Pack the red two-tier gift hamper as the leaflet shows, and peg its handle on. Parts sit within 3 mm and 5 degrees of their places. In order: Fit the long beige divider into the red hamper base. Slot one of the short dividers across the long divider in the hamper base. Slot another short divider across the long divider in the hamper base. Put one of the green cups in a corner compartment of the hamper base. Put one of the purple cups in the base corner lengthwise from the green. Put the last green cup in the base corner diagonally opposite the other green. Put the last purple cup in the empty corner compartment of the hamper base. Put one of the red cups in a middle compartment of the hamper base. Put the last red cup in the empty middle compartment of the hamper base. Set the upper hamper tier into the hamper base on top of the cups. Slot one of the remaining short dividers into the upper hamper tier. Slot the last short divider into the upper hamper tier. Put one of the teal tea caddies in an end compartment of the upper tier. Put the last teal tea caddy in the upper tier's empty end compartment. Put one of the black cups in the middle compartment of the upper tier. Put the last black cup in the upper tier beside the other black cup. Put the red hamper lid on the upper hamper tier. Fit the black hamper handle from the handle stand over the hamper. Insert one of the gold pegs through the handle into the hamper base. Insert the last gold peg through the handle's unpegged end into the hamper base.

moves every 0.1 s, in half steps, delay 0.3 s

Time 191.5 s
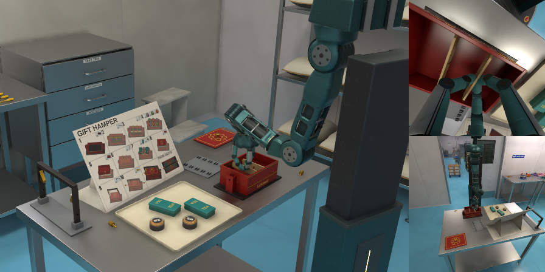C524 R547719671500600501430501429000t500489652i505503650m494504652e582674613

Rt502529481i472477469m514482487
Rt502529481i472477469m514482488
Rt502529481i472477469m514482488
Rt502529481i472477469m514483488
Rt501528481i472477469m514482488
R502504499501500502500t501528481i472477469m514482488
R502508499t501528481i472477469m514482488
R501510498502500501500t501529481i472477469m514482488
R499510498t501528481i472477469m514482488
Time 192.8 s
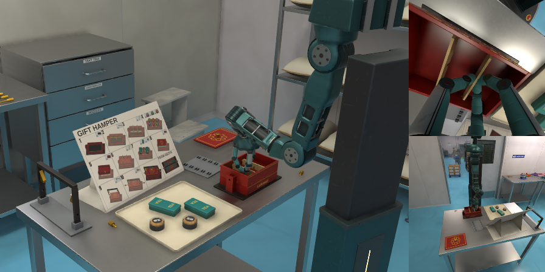C524 R547722671499600503430501429000t500489652i505503650m494504653e583674612

Rt500499500
Rt500499500i501501500m499501500
Rt500499500i502501500m498501500
Rt500497499i504502499m496502499
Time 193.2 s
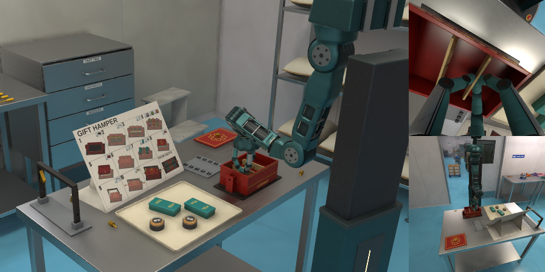C524 R547722671499600503430501429001t500488653i506503651m493504653e583674612

Rt500495499i507504501m492505499
Ri507504501
Rt500499500i505503502m496502500
hold
hold
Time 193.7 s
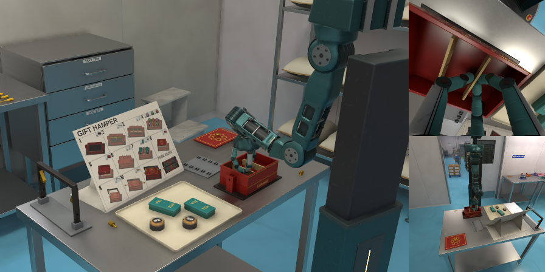C524 R547722671499600502430501429008t500484653i509505650m490506652e583674612

Rt500501500
R500496500
R500494500
R500490500
R500486500
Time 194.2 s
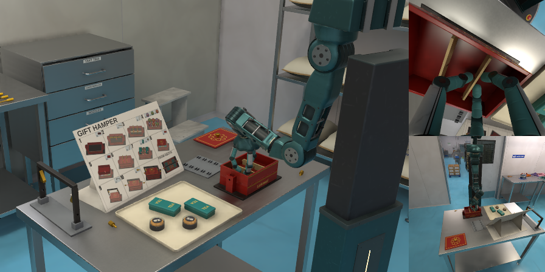C524 R547722671499600503430501429018t500482652i515509652m485509652e583674612

R500480500
R500476500
R500484500
hold
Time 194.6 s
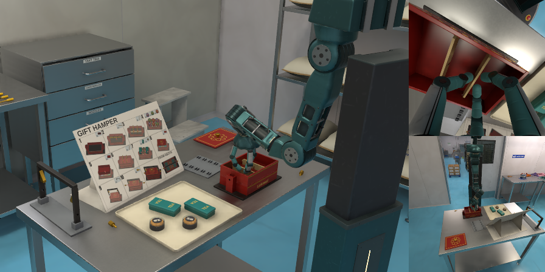C524 R547720671499600503430501429018t500483652i515509652m485509652e583674612

hold
hold
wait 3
R494488491500498500500
R482478478501496502500
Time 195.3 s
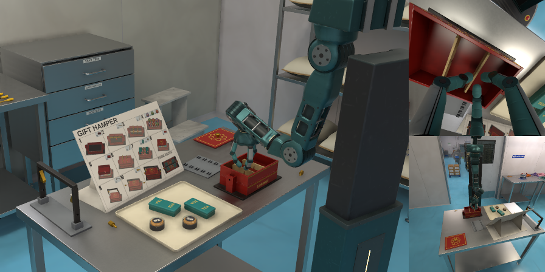C524 R547716671499600503430501429018t500483652i515509652m485509652e582674613

R463476456503490503500
R449478435503484503500
R437484420503478503500
R431492415502472501500
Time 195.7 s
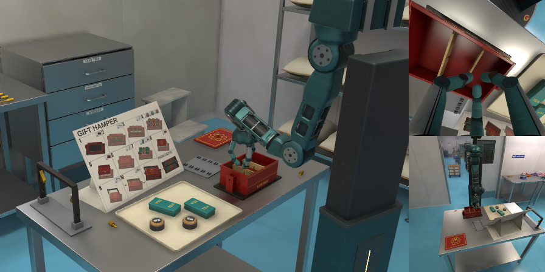C524 R545714668498600503431501427018t500483652i515509652m485509652e582674612

R433512414502464499500
R435530420502460499500
R442534431499464496500
R451532441495470495500
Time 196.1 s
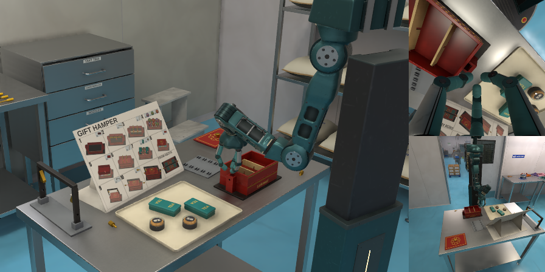C524 R530711650496600506447502415018t500483652i515509652m485509652e581674608

R460528453493476496500
R469522463493482496500
R479514475495488497500
R488508485496494499500
